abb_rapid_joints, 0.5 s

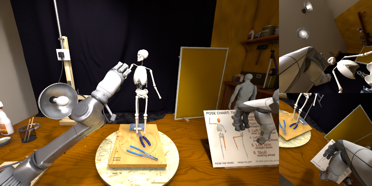R joints -7 117 33 114 -82 70 -149, 477 -369 314, 6 -14 -99, 100 7 5, 49, tips 13 18 134, 25 84 135, 6 84 135, -11 84 131. L joints 56 41 -33 109 -47 -22 62, 671 66 489, 95 -23 20, 29 51 -81, 26, tips 15 -29 134, 25 -72 136, 6 -71 135, -11 -72 131. Torso joints 555. Base. Head 0 15. Camera 148 -1 543, 96 0 -26, 0 -100 0
T_ROB_R: MoveAbsJ [-6.9,116.6,33.5,114.1,-82.3,69.5,-149.1], vmax, fine, tool0;
T_ROB_R: g_MoveTo 49.4;
T_ROB_R: Set_thumb [13.3,18.1,133.9];
T_ROB_R: Set_index [24.5,83.9,135.5];
T_ROB_R: Set_middle [6.4,83.5,135.2];
T_ROB_R: Set_ring [-11.2,84.4,131.4];
T_ROB_L: MoveAbsJ [56.1,41.0,-32.5,109.2,-47.2,-22.5,61.5], vmax, fine, tool0;
T_ROB_L: g_MoveTo 26.1;
T_ROB_L: Set_thumb [15.1,-29.3,133.9];
T_ROB_L: Set_index [24.8,-71.8,135.7];
T_ROB_L: Set_middle [6.3,-71.4,135.4];
T_ROB_L: Set_ring [-11.2,-72.5,131.3];
Set_torso [555.0];
Set_base [0.0,0.0,0.0];
Set_head [-0.1,15.0];

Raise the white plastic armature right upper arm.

T_ROB_R: MoveAbsJ [15.8,104.5,17.9,121.3,-86.2,78.9,-146.3], vmax, fine, tool0;
T_ROB_R: g_MoveTo 49.3;
T_ROB_R: Set_thumb [13.1,18.3,133.9];
T_ROB_R: Set_index [24.6,84.4,135.5];
T_ROB_R: Set_middle [6.4,83.6,134.9];
T_ROB_R: Set_ring [-11.3,84.3,131.3];
T_ROB_L: MoveAbsJ [56.1,40.9,-32.5,109.1,-47.3,-22.5,61.5], vmax, fine, tool0;
T_ROB_L: g_MoveTo 26.3;
T_ROB_L: Set_thumb [14.8,-29.0,134.1];
T_ROB_L: Set_index [24.7,-71.8,135.3];
T_ROB_L: Set_middle [6.3,-71.1,135.4];
T_ROB_L: Set_ring [-11.2,-72.8,131.3];
